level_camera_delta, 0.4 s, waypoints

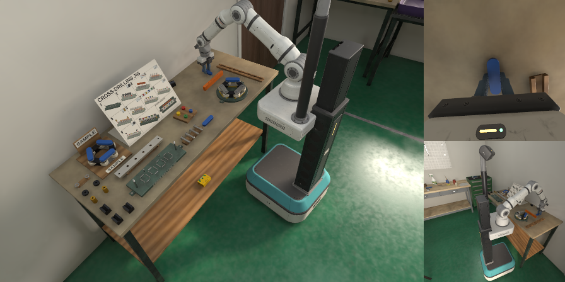R -126 1121 1630, 0 100 0, 71 0 70, 25. Base. Camera 1136, -6 75 66, 100 8 0

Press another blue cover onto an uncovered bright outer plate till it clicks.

R505431490500502500491 B500500500
